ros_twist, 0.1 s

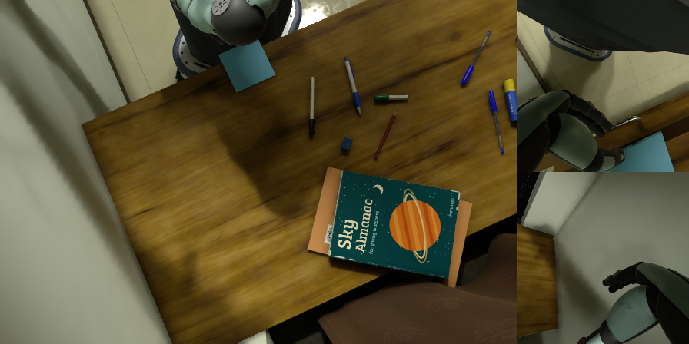R 405 -14 522, 0 0 -100, 100 0 0, 81, tips 13 -10 103, 18 89 104, 3 90 105. L 263 107 7, 32 90 -30, 11 28 95, 25, tips 13 -20 104, 17 -58 105, 4 -58 105. Camera 650 333 1087, -11 -4 -99, -35 94 0

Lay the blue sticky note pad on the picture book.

right_twist: {linear: {x: 0.000, y: 0.000, z: 0.000}, angular: {x: 0.00, y: 0.00, z: 0.00}}
right_gripper: {position: 0.081}
right_thumb: {thumb_x: 0.000, thumb_y: 0.000, thumb_z: 0.000}
right_index: {index_x: 0.000, index_y: 0.000, index_z: 0.000}
right_middle: {middle_x: 0.000, middle_y: 0.000, middle_z: 0.000}
left_twist: {linear: {x: 0.000, y: 0.000, z: 0.000}, angular: {x: 0.00, y: 0.00, z: 0.00}}
left_gripper: {position: 0.026}
left_thumb: {thumb_x: 0.000, thumb_y: 0.000, thumb_z: 0.000}
left_index: {index_x: 0.000, index_y: 0.000, index_z: 0.000}
left_middle: {middle_x: 0.000, middle_y: 0.000, middle_z: 0.000}
